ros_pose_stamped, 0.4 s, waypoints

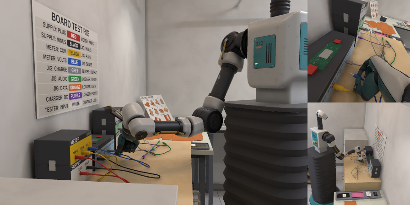R 468 -371 900, 35 -22 -91, -66 -74 -8, 0, tips 18 35 107, 19 55 109, 7 45 63, -10 43 56, -22 41 51. Base. Camera 854 589 1198, -50 -86 -8, -87 50 -1
pose: {position: {x: 0.4679, y: -0.3714, z: 0.9003}, orientation: {x: 0.911, y: -0.356, z: 0.205, w: 0.038}}
gripper: {position: 0.0000}
thumb: {thumb_x: 0.0176, thumb_y: 0.0352, thumb_z: 0.1069}
index: {index_x: 0.0186, index_y: 0.0550, index_z: 0.1094}
middle: {middle_x: 0.0067, middle_y: 0.0453, middle_z: 0.0634}
ring: {ring_x: -0.0099, ring_y: 0.0432, ring_z: 0.0560}
little: {little_x: -0.0222, little_y: 0.0414, little_z: 0.0513}
base: {forward: 0.0000, left: 0.0000, turn_left: 0.000}

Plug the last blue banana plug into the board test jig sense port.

pose: {position: {x: 0.4909, y: -0.3888, z: 0.9020}, orientation: {x: 0.936, y: -0.313, z: 0.159, w: 0.006}}
thumb: {thumb_x: 0.0189, thumb_y: 0.0419, thumb_z: 0.1039}
index: {index_x: 0.0196, index_y: 0.0495, index_z: 0.1063}
middle: {middle_x: 0.0068, middle_y: 0.0453, middle_z: 0.0635}
ring: {ring_x: -0.0103, ring_y: 0.0428, ring_z: 0.0562}
little: {little_x: -0.0219, little_y: 0.0414, little_z: 0.0515}
